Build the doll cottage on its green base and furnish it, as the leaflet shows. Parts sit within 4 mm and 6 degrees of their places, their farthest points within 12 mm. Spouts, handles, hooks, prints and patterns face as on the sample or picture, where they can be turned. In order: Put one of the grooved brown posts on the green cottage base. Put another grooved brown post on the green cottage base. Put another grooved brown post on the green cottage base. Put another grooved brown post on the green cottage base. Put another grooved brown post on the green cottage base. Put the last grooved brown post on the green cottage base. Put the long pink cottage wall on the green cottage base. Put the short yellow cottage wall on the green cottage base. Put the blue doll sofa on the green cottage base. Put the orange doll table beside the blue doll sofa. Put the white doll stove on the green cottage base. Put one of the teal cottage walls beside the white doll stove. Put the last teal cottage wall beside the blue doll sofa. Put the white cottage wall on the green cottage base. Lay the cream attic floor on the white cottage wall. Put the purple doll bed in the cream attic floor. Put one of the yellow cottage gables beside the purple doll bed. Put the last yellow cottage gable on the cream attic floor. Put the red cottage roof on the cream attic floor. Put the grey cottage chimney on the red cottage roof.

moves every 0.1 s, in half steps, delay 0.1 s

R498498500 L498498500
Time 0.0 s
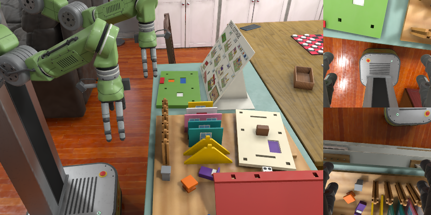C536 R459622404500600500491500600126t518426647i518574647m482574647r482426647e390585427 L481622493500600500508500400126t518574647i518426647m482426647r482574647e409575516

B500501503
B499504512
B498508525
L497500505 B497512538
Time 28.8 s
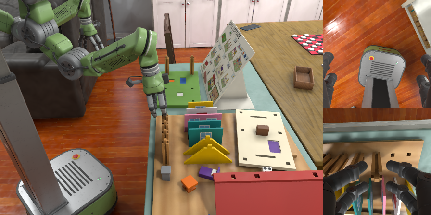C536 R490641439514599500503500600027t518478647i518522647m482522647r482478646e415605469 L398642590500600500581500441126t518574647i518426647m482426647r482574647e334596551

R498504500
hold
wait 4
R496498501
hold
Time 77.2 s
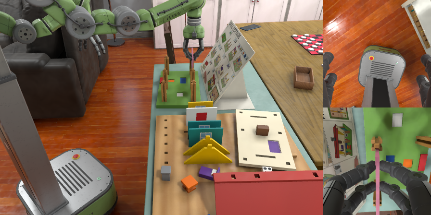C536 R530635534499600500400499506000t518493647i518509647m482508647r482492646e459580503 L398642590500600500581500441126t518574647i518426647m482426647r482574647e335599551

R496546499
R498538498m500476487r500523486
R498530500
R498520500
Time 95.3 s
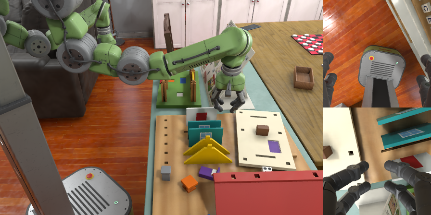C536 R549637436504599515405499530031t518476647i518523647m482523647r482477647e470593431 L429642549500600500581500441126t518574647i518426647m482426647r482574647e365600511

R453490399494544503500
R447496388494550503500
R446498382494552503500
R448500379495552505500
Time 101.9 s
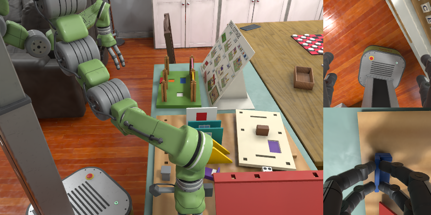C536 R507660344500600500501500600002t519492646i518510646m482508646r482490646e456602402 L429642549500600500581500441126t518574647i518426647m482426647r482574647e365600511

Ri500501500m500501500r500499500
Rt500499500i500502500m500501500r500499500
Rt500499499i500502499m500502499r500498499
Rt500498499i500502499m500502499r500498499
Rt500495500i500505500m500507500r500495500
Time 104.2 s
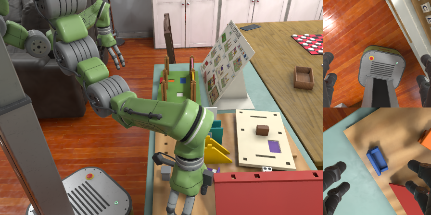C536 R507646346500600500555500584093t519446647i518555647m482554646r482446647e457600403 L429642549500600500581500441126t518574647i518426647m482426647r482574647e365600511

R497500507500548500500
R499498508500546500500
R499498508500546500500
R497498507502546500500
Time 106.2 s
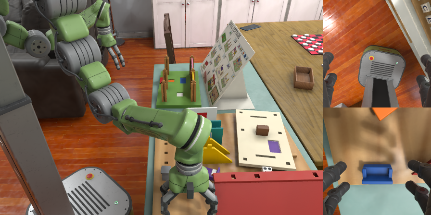C536 R507655351500600500600500496087t518450647i518553647m482552646r482448647e455608406 L429642549500600500581500441126t518574647i518426647m482426647r482574647e365600511

R500530500t500509500i500489500m500487501r500511500
R498530500i500489500m500488500r500511500
R498526500500500500500t500502500i500489500m500495500r500510500
R498518500t500503500i500495500m500495500r500505500
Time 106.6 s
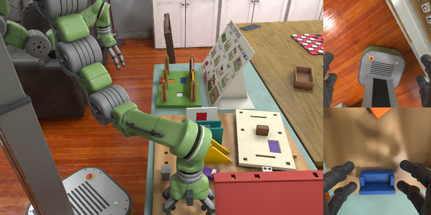C536 R507662351500600500600500494064t518459647i518539647m482538647r482461647e455610406 L429642549500600500581500441126t518574647i518426647m482426647r482574647e365600511

R498510500t500504500i500496500m500497500r500504500
R498502500t500505500
Rt500501499i500497499r500503499
Rt500505499i500490498m500490498r500511498
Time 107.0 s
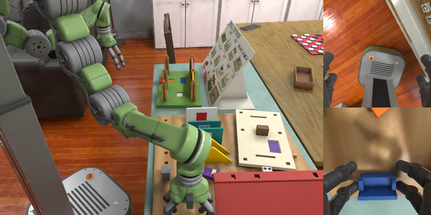C536 R507664351500600500600500494056t518463647i518536647m482537647r482463647e455610406 L429642549500600500581500441126t518574647i518426647m482426647r482574647e365600511

Rt500510498i500482496m500481496r500519496
Rt500513497i500480495m500477494r500523494
Rt500498501i500507501m500499500r500501500
Ri500514503m500499500
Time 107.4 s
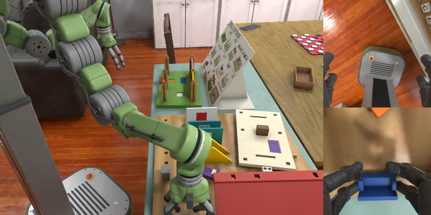C536 R507664351500600500600500494030t518473645i518519643m482536646r482465646e455610406 L429642549500600500581500441126t518574647i518426647m482426647r482574647e365600511

hold
Rm500497500
R498494500r500503500
R498484500m500496500
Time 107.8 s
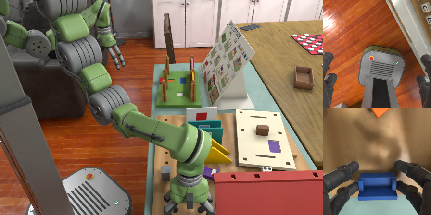C536 R507663351500600500600500494052t518466647i518534646m482537647r482463647e455610406 L429642549500600500581500441126t518574647i518426647m482426647r482574647e365600511

R498462502
R499442506500498500500r500504500
R500426522500494500500m500496500
R506414544500490500500r500505500
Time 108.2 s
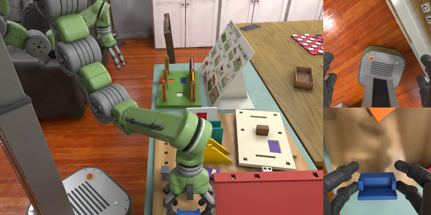C536 R507652353500600500600500496053t518465647i518534646m482536647r482463647e455608407 L429642549500600500581500441126t518574647i518426647m482426647r482574647e365600511

R513412573500484500500m500495499
R515414597502478502500r500505499
R517430617502474502500r500506499
R519448627502472502500m500494499
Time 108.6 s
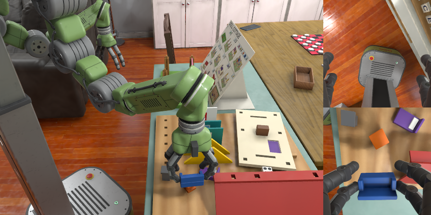C536 R511634372500600499599500511053t518465647i518534646m482536647r482464647e453600416 L429642549500600500581500441126t518574647i518426647m482426647r482574647e365600511

R515472629502470502500
R516488631502468500500r500506499
R516498631502470500500
R513500630502470502500m500493499r500507499
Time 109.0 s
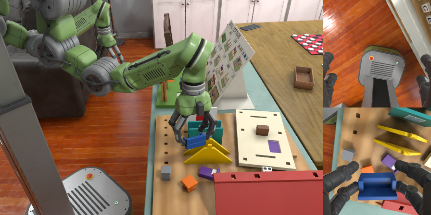C536 R515630401500600499594500533053t518465647i518534646m482536647r482464647e448596427 L429642549500600500581500441126t518574647i518426647m482426647r482574647e365600511

R511500630502470502500
R510500632502470500500
R506500633502468500500
R505500631502468500500m500492499r500508499
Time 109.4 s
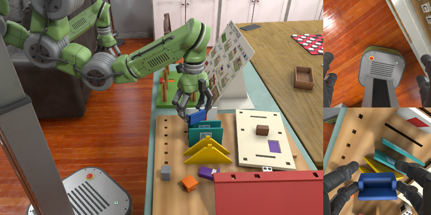C536 R517630429500600499584501554053t518465647i518534646m482536647r482464647e446596434 L429642549500600500581500441126t518574647i518426647m482426647r482574647e365600511

R505500631502470500500
R503500631502470500500r500508498
R501500632502470502500
R499500632502470502500m500491499r500508498
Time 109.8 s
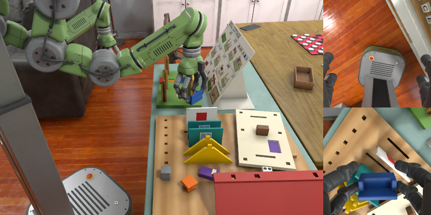C536 R519631457500600499570501571053t518465647i518534646m482536647r482464646e449596441 L429642549500600500581500441126t518574647i518426647m482426647r482574647e365600511

R497498631502470500500
R497500631502470500500r500509499
R495500633502468500500
R494498633504468499500m500490499
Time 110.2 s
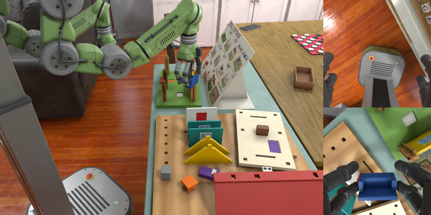C536 R519631486500600498552501585053t518465647i518534646m482536647r482464646e456595451 L429642549500600500581500441126t518574647i518426647m482426647r482574647e365600510

R493498631504470499500
R491498632502470500500
R489502630502470500500r500510499
R487506630502470500500m500490498
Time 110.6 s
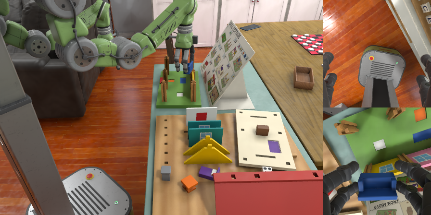C536 R517631514500600499532501595053t518465647i518534646m482536647r482464646e463594467 L429642549500600500581500441126t518574647i518426647m482426647r482574647e365600510

R486518626502470500500
R489536618504472497500
R489558596504478497500m500490498r500511499
R490574569504484499500
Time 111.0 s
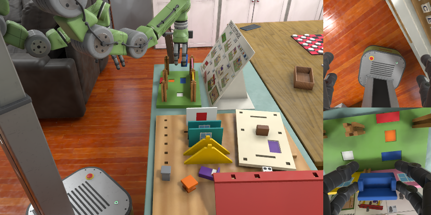C536 R515639539500600498513502599053t518465647i518534646m482535647r482464647e466592482 L429642549500600500581500441126t518574647i518426647m482426647r482574647e365600510

R493582540504490499500
R495582519m500489498
R497570507r500512498
R498554500
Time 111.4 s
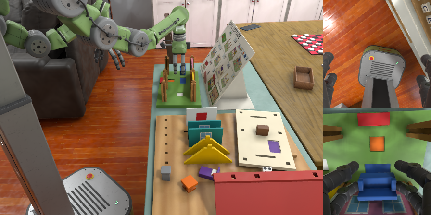C536 R515656545500600499508501600053t518465647i518534646m482535646r482464647e466593485 L429642549500600500581500441126t518574647i518426647m482426647r482574647e365600510

R498534498
R498514498
R500504498r500513498
R500500498
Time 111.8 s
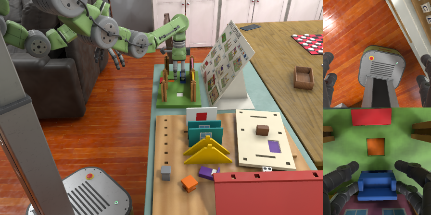C536 R514661545500600500508500600053t518465647i518534646m482535646r482464647e466594484 L429642549500600500581500441126t518574647i518426647m482426647r482574647e365600510

hold
hold
Rm500488499
hold
Rr500514498
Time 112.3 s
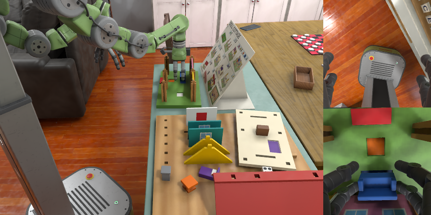C536 R515661545500600500508500600053t518465647i518534646m482536647r482464647e466594484 L429642549500600500581500441126t518574647i518426647m482426647r482574647e365600510

R499498496
Rm500487498r500514497
hold
hold
R500502498m500486497
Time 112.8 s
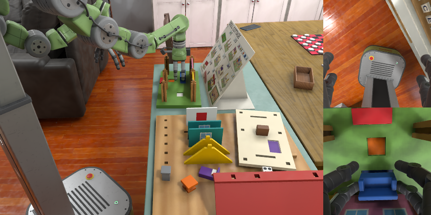C536 R515661545500600500508500600053t518465647i518534646m482536647r482465647e466595484 L429642549500600500581500441126t518574647i518426647m482426647r482574647e365600510

R502504498
R500506498
R498506498
R498506498m500486497
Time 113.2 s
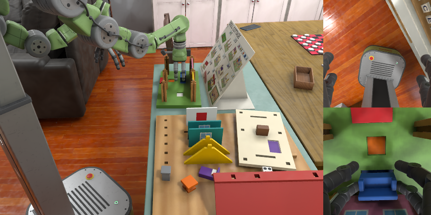C536 R515662544500600500508500600053t518465647i518534646m482536647r482465647e466595484 L429642549500600500581500441126t518574647i518426647m482426647r482574647e365600510

R500506498
R498506498
R498506498m500485497
hold
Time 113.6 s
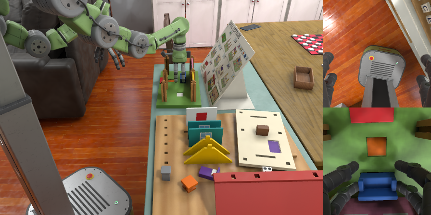C536 R515664545500600500508500600053t518465647i518534646m482536647r482465647e466595484 L429642549500600500581500441126t518574647i518426647m482426647r482574647e365600510

hold
hold
Rt500494500i500506500m500491498r500508498
Rt500489500i500512500m500498499r500501499
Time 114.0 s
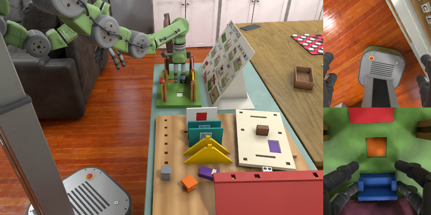C536 R515664545500600500508500600055t518464647i518535646m482536646r482464647e466595484 L429642549500600500581500441126t518574647i518426647m482426647r482574647e365600510

Rt500487500i500514500m500503500r500496500
Rm500506500r500494500
Rm500507500r500493500
Rm500509500r500491500
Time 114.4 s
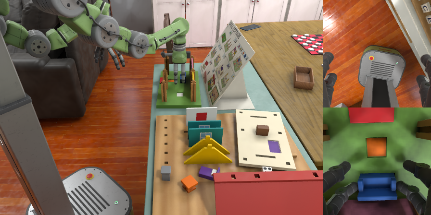C536 R515664545500600500508500600080t518452647i518548647m482540646r482459646e466595484 L429642549500600500581500441126t518574647i518426647m482426647r482574647e365600510

Rm500508500r500493500
Rr500495500
hold
Rm500502500
hold
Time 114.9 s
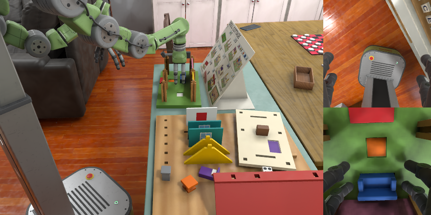C536 R515664545500600500508500600081t518451647i518549646m482549646r482452646e466595484 L429642549500600500581500441126t518574647i518426647m482426647r482574647e365600510

hold
R500492498t500501500i500499500m500499500r500501500
R500484498t500505500i500492500m500492500r500508500
R498462498t500502500i500498500m500497500r500503500
R497442496t500503500i500495500m500495500r500505500
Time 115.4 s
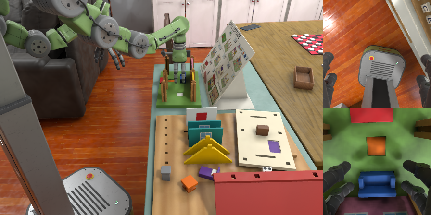C536 R515660544500600500508500600074t518455647i518545647m482544646r482456646e466595484 L429642549500600500581500441126t518574647i518426647m482426647r482574647e365600510

R500424490498498500500t500509499i500487499m500487499r500513499
R502414477t500501500i500499500m500500501r500499500
R504416455500496500500t500499500m500503500r500497500
R507426428500492500500
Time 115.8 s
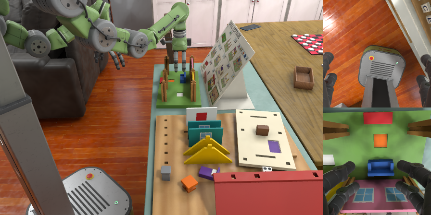C536 R516643540501600500506500600067t518457647i518541646m482541647r482459646e466594481 L429642549500600500581500441126t518574647i518426647m482426647r482574647e365600510

R513450400498490502500
R513470382498488502500m500501500
R513488372498486500500
R511496368496486501500
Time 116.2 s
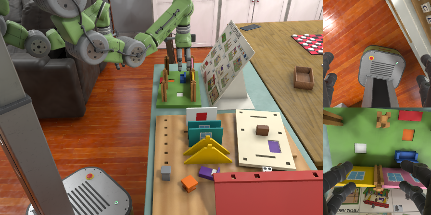C536 R518635516501600501497499600071t518456647i518543647m482544646r482457646e463598467 L429642549500600500581500441126t518574647i518426647m482426647r482574647e365600510

R508500366496486501500
R506500367498486500500
R504502365498484502500
R504502365496484501500
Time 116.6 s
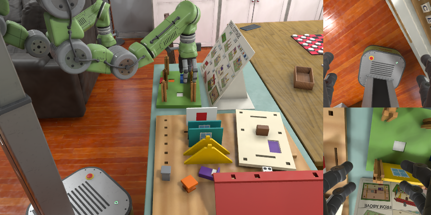C536 R520635487500600501486499599071t518456647i518543647m482544647r482457646e456599452 L429642549500600500581500441126t518574647i518426647m482426647r482574647e365600510

R502502365496486501500
R498500366498486500500
R496500367498486500500
R494500367496486501500
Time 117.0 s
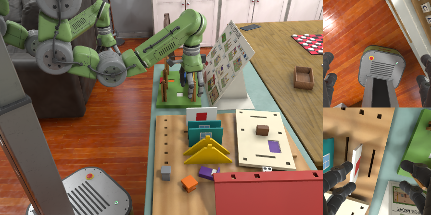C536 R520635459501600501476499597071t518456647i518543647m482544647r482457646e449599441 L429642549500600500581500441126t518574647i518426647m482426647r482574647e365600510

R492502367496486501500
R490502366498486500500
R488500366498486500500
R486500366496486501500
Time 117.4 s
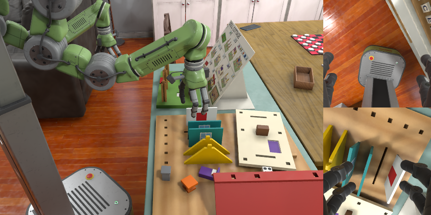C536 R519635430501600501466499594071t518456647i518543647m482544647r482457646e445597434 L429642549500600500581500441126t518574647i518426647m482426647r482574647e365600511

R483502369498484500500
R480502367498484500500
R480500367498486500500
R479506370496486501500
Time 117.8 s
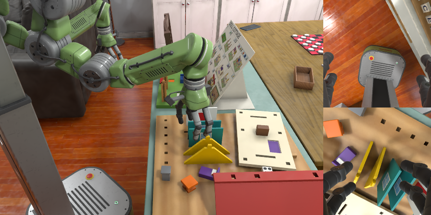C536 R515636402500600501456499590071t518456647i518543647m482544647r482457646e446595428 L429642549500600500581500441126t518574647i518426647m482426647r482574647e365600511

R477520382496488501500
R478536398498490500500
R483554426498492498500
R489566451498494498500
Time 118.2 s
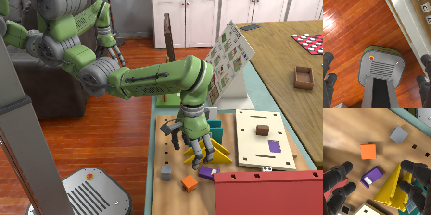C536 R511643381500600501449499586071t518456647i518543647m482544647r482456646e448597422 L429642549500600500581500441126t518574647i518426647m482426647r482574647e365600511

R494564477
R497554492
R498534498
R496516501
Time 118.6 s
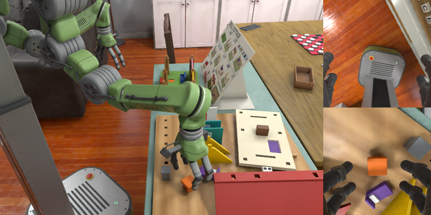C536 R511655378500600500448500585071t518456647i518543647m482544647r482456646e448601421 L429642549500600500581500441126t518574647i518426647m482426647r482574647e365600511

R496506499
hold
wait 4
R498498502
hold
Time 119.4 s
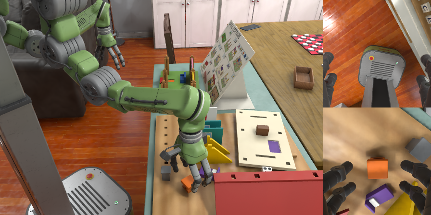C536 R511656377500600500448500585071t518456647i518543647m482544647r482456646e448602421 L429642549500600500581500441126t518574647i518426647m482426647r482574647e365600511

hold
hold
R496506501t500506500i500494500m500494500r500506500
R494514499t500511500i500489500m500489500r500512500
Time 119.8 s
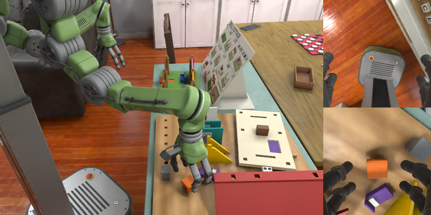C536 R511656378500600500448500585069t518457647i518543647m482543647r482457646e448602421 L429642549500600500581500441126t518574647i518426647m482426647r482574647e365600511

R496520499t500512500i500488500m500488500r500512500
R496522501t500512500i500488500m500488500r500512500
R498518500t500511500i500489500m500488500r500511500
R498512500t500505499i500493499m500493499r500507499
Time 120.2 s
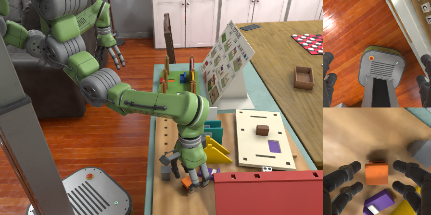C536 R510661378500600500448500585040t518472647i518529647m482529647r482472646e447604421 L429642549500600500581500441126t518574647i518426647m482426647r482574647e365600511

R498506500t500501500i500499500m500499500r500501500
Rt500502500i500498500m500498500r500501500
Rt500510498i500487497m500487497r500512497
Rt500517494i500476492m500476492r500523492
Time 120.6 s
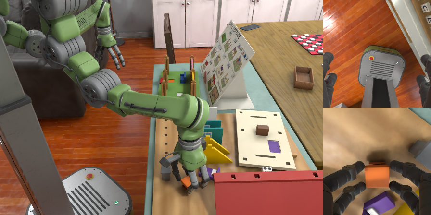C536 R510662378500600500448500585034t518475647i518526646m482525646r482475646e447604422 L429642549500600500581500441126t518574647i518426647m482426647r482574647e365600511

Rt500520493i500472489m500472489r500528490
Rt500517493i500475490m500475490r500524491
Rt500516495i500477492m500477492r500522493
Rt500514495i500478492m500479492r500520493
Ri500479493m500479493
Ri500480493m500480493r500519493
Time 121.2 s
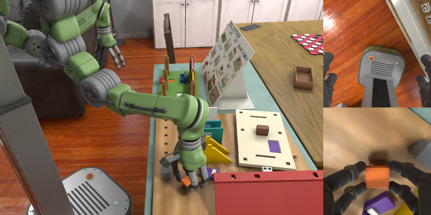C536 R510662378500600500448500585032t519476646i518525646m482524646r482476646e447604422 L429642549500600500581500441126t518574647i518426647m482426647r482574647e365600511

R498496500t500513496r500519494
R498492500m500481494
R498486500
R499466506
R502444514500498500500i500481494r500518494
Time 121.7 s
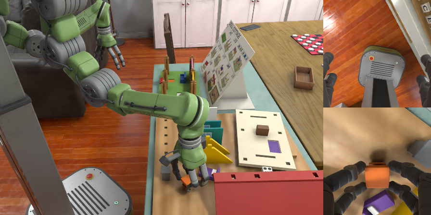C536 R510658378501600500448500585032t519476646i518525646m482524646r482476646e447603422 L429642549500600500581500441126t518574647i518426647m482426647r482574647e365600511

R506426535500494502500m500482494
R511416559500490502500
R515414585500486500500t500512496
R519418606500484500500
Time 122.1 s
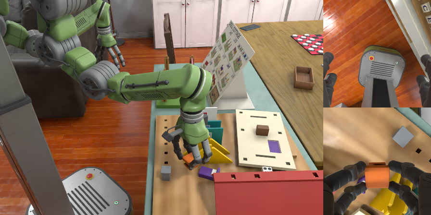C536 R513641390500600499442501581032t519476646i518525646m482524646r482476646e447597425 L429642549500600500581500441126t518574647i518426647m482426647r482574647e365600511

R522434620502482500500
R521454626502480502500
R517476627502478502500
R513490628502478500500
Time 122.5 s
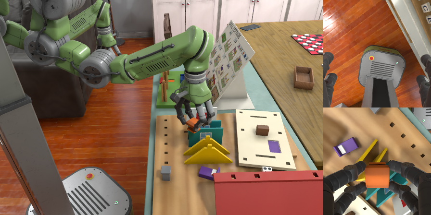C536 R518631417500600499430501572032t519476646i518525646m482524646r482476646e446592432 L429642549500600500581500441126t518574647i518426647m482426647r482574647e365600511

R509498626502480500500
R507498627502480500500
R503500628502480500500
R501500628502480500500
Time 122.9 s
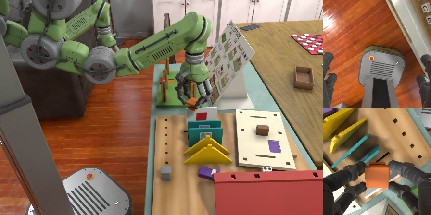C536 R520630444500600499420501560032t519476646i518525646m482524646r482476646e447593437 L429642549500600500581500441126t518574647i518426647m482426647r482574647e365600511

R498500626502480500500e516490530 Le500502500
R494500625502480502500e516488534
R490498626502480500500e519492537
R488500626502480500500e520492541
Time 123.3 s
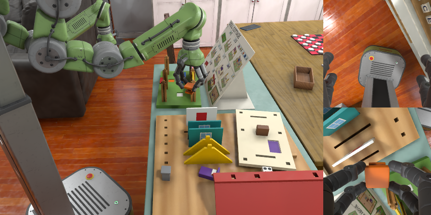C536 R519630472500600498412501548032t519476646i518525646m482524646r482476646e451590445 L429642549500600500581500441126t518574647i518426647m482426647r482574647e365600511

R484500627502478500500e520492545
R482498627504478499500e523494551
R480498626504480499500
R478500626502480500500
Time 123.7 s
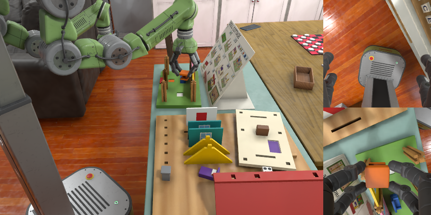C536 R516630499500600499406500534032t519476646i518525646m482524646r482476646e456589456 L429642549500600500581500441126t518574647i518426647m482426647r482574647e365600510

R474500627502480500500
R470504625502480500500
R467518624502480500500
R466534618502480500500
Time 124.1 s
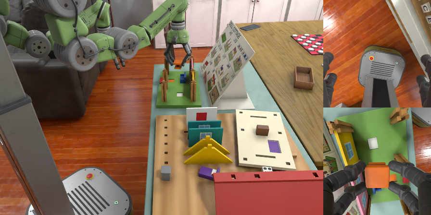C536 R510633526500600498402500519032t519476646i518525646m482524646r482476646e460587471 L429642549500600500581500441126t518574647i518426647m482426647r482574647e365600510

R467552601504484499500
R474568582504486499500
R481578552
R489578528504496499500
